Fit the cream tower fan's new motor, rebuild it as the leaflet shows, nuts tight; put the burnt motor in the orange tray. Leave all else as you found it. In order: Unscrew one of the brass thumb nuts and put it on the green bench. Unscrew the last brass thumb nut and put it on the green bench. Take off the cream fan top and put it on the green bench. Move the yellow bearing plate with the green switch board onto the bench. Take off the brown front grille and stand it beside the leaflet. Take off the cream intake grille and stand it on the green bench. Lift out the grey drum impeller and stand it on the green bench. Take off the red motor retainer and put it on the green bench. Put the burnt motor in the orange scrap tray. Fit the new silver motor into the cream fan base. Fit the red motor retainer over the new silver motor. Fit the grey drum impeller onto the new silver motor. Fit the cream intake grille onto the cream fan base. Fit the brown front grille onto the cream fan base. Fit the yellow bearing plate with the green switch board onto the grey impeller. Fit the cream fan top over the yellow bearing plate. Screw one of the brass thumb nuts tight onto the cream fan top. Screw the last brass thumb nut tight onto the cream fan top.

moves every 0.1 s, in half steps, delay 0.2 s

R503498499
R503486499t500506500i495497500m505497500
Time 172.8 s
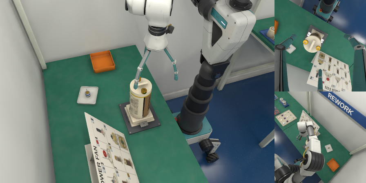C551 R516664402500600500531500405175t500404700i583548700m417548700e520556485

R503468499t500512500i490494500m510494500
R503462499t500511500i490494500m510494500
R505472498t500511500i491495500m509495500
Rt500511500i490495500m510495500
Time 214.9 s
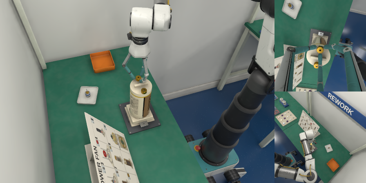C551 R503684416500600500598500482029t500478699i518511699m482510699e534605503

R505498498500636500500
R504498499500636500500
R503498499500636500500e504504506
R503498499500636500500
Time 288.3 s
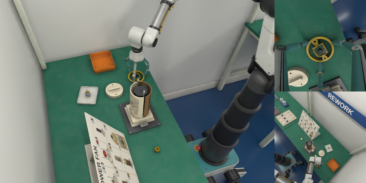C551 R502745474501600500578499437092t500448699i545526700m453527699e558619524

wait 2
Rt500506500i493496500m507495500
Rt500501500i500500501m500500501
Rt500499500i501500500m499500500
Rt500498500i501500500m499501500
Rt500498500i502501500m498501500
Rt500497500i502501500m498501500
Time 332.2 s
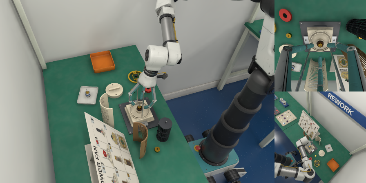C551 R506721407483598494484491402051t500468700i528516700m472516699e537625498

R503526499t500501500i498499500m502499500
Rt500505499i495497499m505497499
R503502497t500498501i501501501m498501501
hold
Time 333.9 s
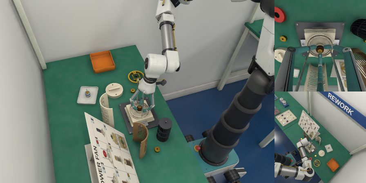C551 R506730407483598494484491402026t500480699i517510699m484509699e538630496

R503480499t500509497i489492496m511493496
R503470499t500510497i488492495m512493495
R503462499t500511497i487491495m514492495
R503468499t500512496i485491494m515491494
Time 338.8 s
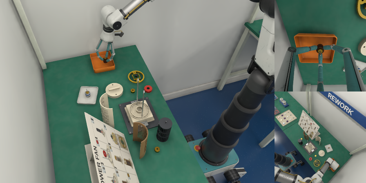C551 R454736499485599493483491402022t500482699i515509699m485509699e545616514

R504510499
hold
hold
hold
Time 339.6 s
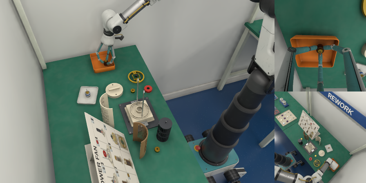C551 R454740499485599493483491402023t500482699i515510699m484509699e544619512

Rt500498500i502501499m499501499
Rt500498500i502501500m498501500
Rt500495500i505503500m495502500
Ri505502500
Rt500497500
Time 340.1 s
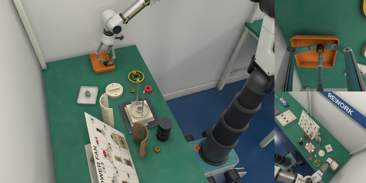C551 R454740499485599494483491402030t500478699i518511699m482511699e544619512

Ri502500500
R503488497
R503470497t500499500m499500500e499486504
R503448497e504474514
R502432494e507466517
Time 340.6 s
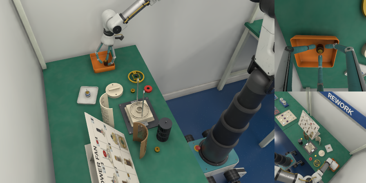C551 R454740499485599494483491402038t500475699i522513699m478513699e544619512

R498434480
R490450461
R481470432
R470484405499500502500
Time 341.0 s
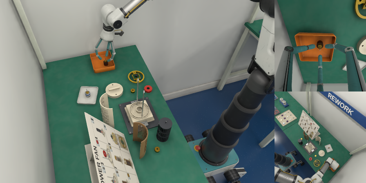C551 R454731499484599494483491402039t500474699i522513699m477513699e546614515

R464490384
R461492374
R460492372
R460494372e450516417
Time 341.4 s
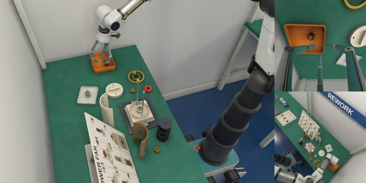C551 R449728485484599493483491402039t500474699i522513699m477513699e541614510

R460494372501500503500e449514410
R460494372
R461494374
R462494379
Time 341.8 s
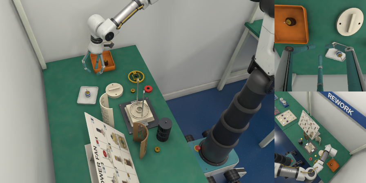C551 R442727464484598493483491402039t500474699i522513699m477513699e533617497

R466494395499500502500
R476494417
R487494447
hold
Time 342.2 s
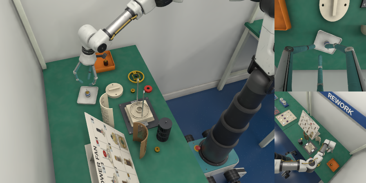C551 R434727443483598494483491402039t500474699i522513699m477513699e526620481

hold
hold
hold
R509512499
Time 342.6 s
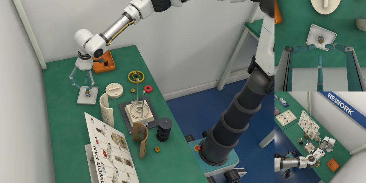C551 R432727437483598493483491402039t500474699i522513699m477513699e525621475

R515528499501498503500
R522550499
R522560499e505532480
R517560500e504532472
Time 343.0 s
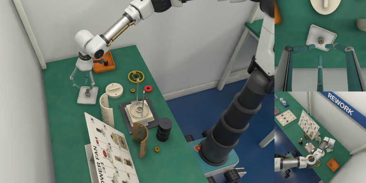C551 R433730437483598494484491402039t500474699i522513699m477513699e525623475

R510546497
R506528500
hold
hold
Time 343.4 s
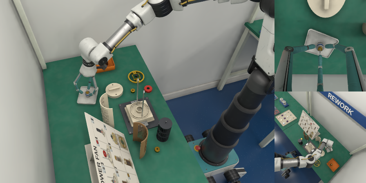C551 R435739437482598494484491402039t500474699i522513699m477513699e526626472

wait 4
R504494499
hold
hold
hold
Rt500501500i498499500m502499500
Rt500503500i496498500m504498500
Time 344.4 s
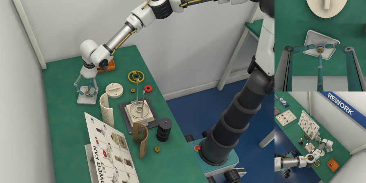C551 R435740437482598494484491402039t500474699i522513699m477513699e526627471

hold
Rt500503500i497498500m504498500
Rt500503500i497498500m504498500
Rt500503500i497498500m504498500
Rt500503500i497498500m504498500
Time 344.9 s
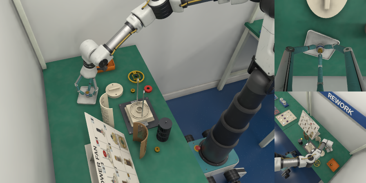C551 R435740437482598494484491402030t500478699i518510699m482510699e526627471

Rt500503501i500501500m499500500
Rt500499501i499500500m501500500
Rt500505498i492495497m509495497
Rt500511496i484490494m518490494
Rt500516494i479488491m521488491
R504494499t500515495i479489492
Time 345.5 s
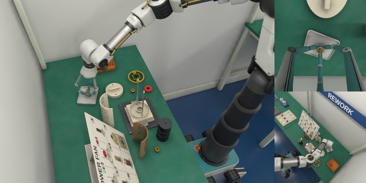C551 R435740437482598494484491402025t500480699i516509699m484509699e526627471

R504482499
R504470499t500513496
R504456499
R505452498
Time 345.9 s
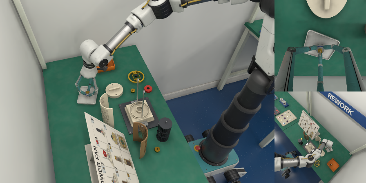C551 R435740437482598494484491402022t500482698i515509699m486509699e526627472

R504452499
R505456498
R504468499
hold
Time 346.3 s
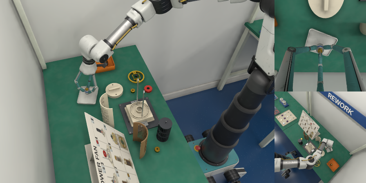C551 R435732437482598494484491402022t500482698i515509699m485509699e526622477

hold
hold
R521494501
R544492502m519487492
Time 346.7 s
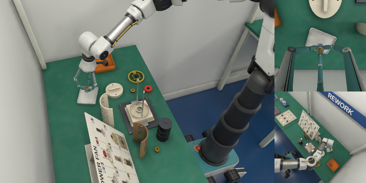C551 R435730437482598494484491402022t500482698i515509699m485509699e526622478

R578488508e523482576
R606484511e534476597
R625480512e542474604
R636480511
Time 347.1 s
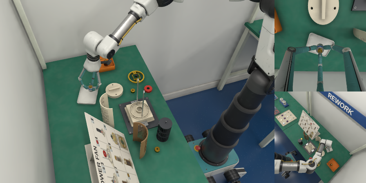C551 R443729438482598494484491402022t500481698i515509699m485508699e528620485

R639480508499500497500
R640482504
R640482498
R641484492
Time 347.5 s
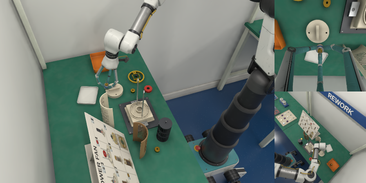C551 R465726440481598494484491402022t500481698i515509699m485508699e536616502

R639484483e542490550
R641486479
R638484474
R639486472
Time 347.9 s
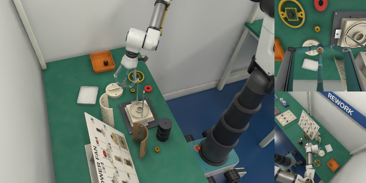C551 R488724439482598494484491402022t500481698i515509699m485508699e544615514

R634488462
R627494451
R602500432
R576506416e469536455
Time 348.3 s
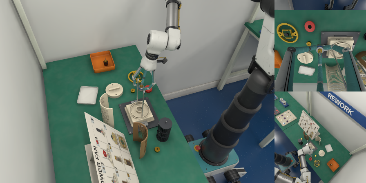C551 R513722433482598494484491402022t500481698i515509699m485508699e550617518

R543510407i481489493m521488492
R513510407
R482508424
R456504443
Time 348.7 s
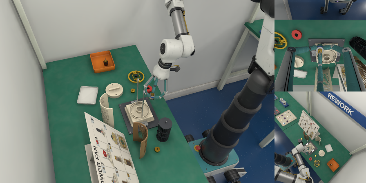C551 R523723420482598494484491402022t500481698i515508699m485508699e546622512

R439502458
R433498466
R437496474
R448496480
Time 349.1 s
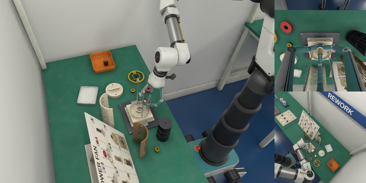C551 R515725411483598494484491402022t500481698i515508699m485508699e539625502

R467496486
hold
hold
hold
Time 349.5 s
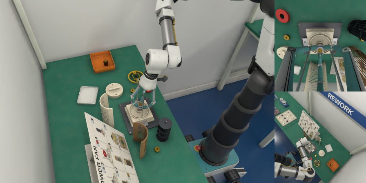C551 R507724407483598494484491402022t500481698i515508699m485508699e536625497

hold
hold
hold
R502500501
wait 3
R503498499
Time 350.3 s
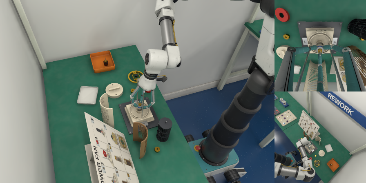C551 R506725407482598493484491402022t500481698i515508699m485508699e536625497

R503500499
R503502499
R503506497e498496499
R503508497
R503508499
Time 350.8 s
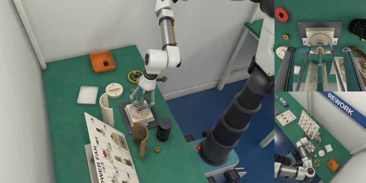C551 R506725407482598493484491402022t500481698i515508699m485508699e536625497

R503508499
R503510499
R503510499
R503510499
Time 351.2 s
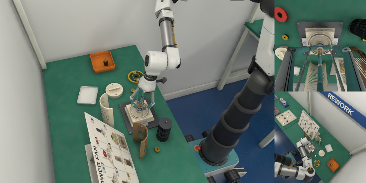C551 R506727407482598494484491402022t500481698i515508699m485508699e536625497

R503510499
R503510499
R503510499
Rt500512497i480489492m520487491
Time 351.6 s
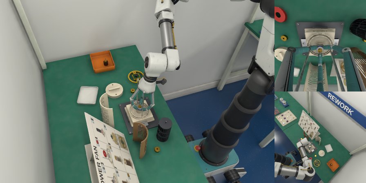C551 R506729407482598493484491402022t500481698i515508699m485508699e536627496

hold
hold
Rt500507498i490495497m511494496
Rt500501499i500500501m500501500
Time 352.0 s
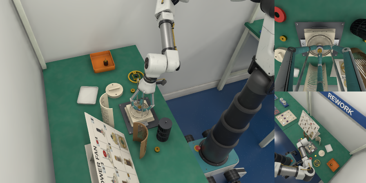C551 R506730407482598493484490402022t500480699i514508698m485507699e536627496

Rt500500499i501501500m500501500
Rt500499500i502501500m499501500
R503502499t500498500i503501500m499501500
Rt500497500i502501500m498501500
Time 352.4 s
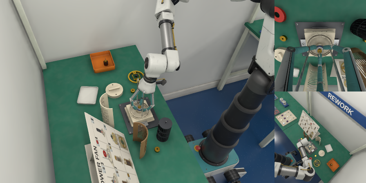C551 R506730407483598493484490402026t500479699i516509699m483509699e536627496

Rt500490500i509505501m492505500
Rt500486501i513508501m488508500
Rt500490501i511507501m489507500
Ri506504500
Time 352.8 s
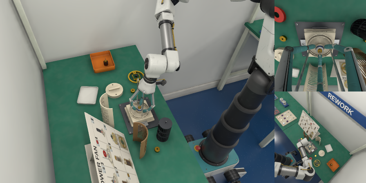C551 R506731407482598493484491402041t500471699i522513699m477512699e536627496

hold
Rm499501500
R503488499
R503468499
R504448499
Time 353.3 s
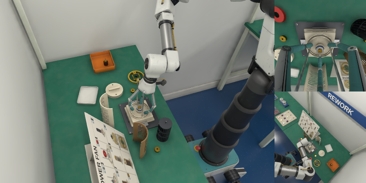C551 R506731407482598493484491402059t500464700i531518699m469518699e536627496

R506432500
R521436505
R543452515
R570476529
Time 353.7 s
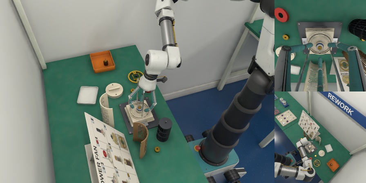C551 R507724407482598493484490402059t500464700i531518699m469518699e536625497

R589492543501500498500e535492552
R585504566501500496500e544486564
R561514587502500494500
R530524608503500492500
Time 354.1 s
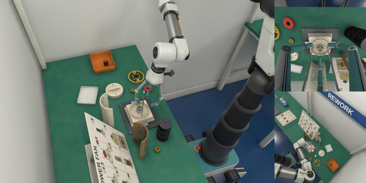C551 R516718411482598493484491402059t500464700i531518699m468518699e539623503

R507534621503498491500
R490542626505498491500
R480546624505498491500
R479542609505500493500
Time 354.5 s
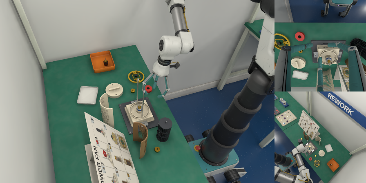C551 R523722428486599494484492402059t500464700i531518699m469518699e548618516

R481534585502500494500
R488520553501500496500
R495510526
hold
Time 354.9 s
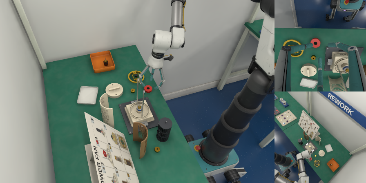C551 R520730447491600497484495401059t500464700i531518699m469518699e556614525

R502498501
hold
hold
hold
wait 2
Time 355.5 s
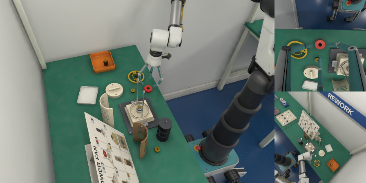C551 R519731451492600497484496401059t500464700i531518699m469518699e558613526

R501496496
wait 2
R503514499
R503530499
R503552499e488518485
R500562500
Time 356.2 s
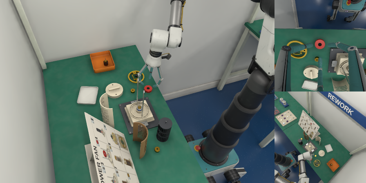C551 R519733451492600497484496401059t500464700i531518699m469518699e557614525

R500558500
R502546501
R503528499
hold
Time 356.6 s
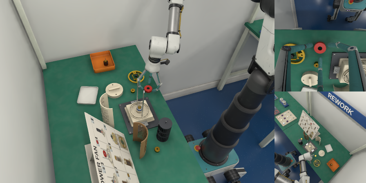C551 R519742451492600497484496401059t500464700i531518699m469518699e555617522

R503502499
hold
Rt500499500
hold
Rt500505500i496498500m504498500
hold
Rt500505500m504498500
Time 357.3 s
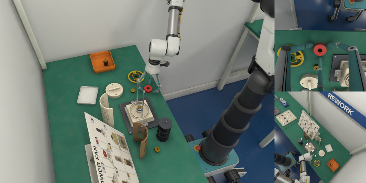C551 R519745451492600497484496401059t500464700i531518699m469518699e554619521

Rt500505500i496498500m504498500
Rt500505500i496498500m504498500
Rt500505500i496498500m504497500
Rt500505500i496498500m504497500
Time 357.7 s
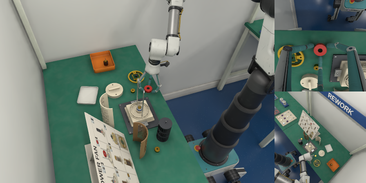C551 R519745451492600497484496401047t500470700i526515699m474515699e554619521

Rt500501500i496497500m500499500
Rt500505498i495496498m506497498
Rt500511497i489493497m513493496
Rt500516496i483490495m519490494
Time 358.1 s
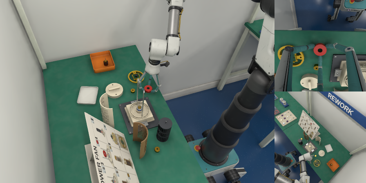C551 R519745451492600497484496401043t500471700i523514700m475514700e554619521

Rt500514496
R503492499i483490495
R503482499
R503472499t500512497i482490494m517489494
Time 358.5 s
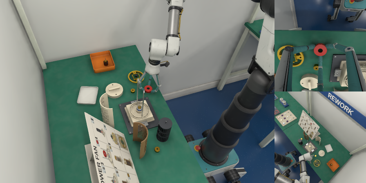C551 R519745451492600497484496401040t500474699i523514699m477514699e555619521

R503466499
R503470499
hold
hold
